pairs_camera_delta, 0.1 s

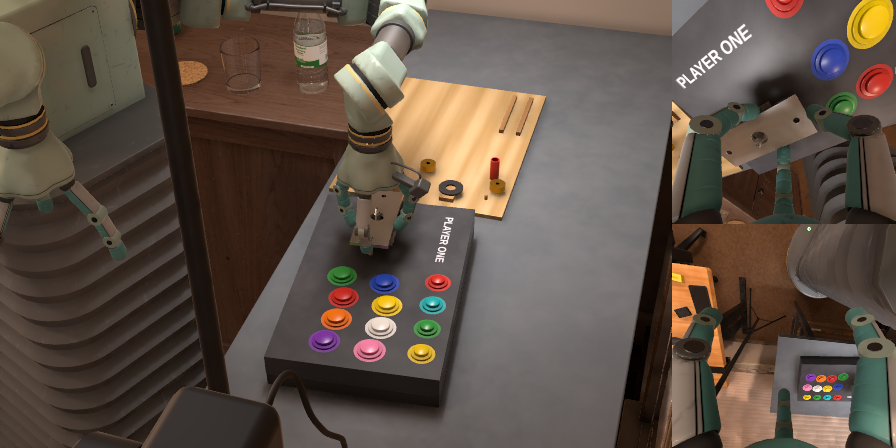R -330 21 1213, 4 79 62, 67 -48 57, 142, tips 0 -82 147, 71 41 147, -71 41 147. L 52 6 1506, 4 79 62, -24 61 -76, 60, tips 0 37 146, 34 -20 146, -33 -19 147. Base. Camera 1022, -5 -79 -61

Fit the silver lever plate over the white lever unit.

R: position x=+0 y=+0 z=+0 | L: position x=+0 y=+3 z=+2 rotation rx=+0.0 ry=+0.1 rz=+0.0 grip=-15 thumb thumb_x=+0 thumb_y=-8 thumb_z=-2 index index_x=-17 index_y=+6 index_z=-4 middle middle_x=+16 middle_y=+5 middle_z=-4 | base forward=+0 left=+0 turn_left=+0.0
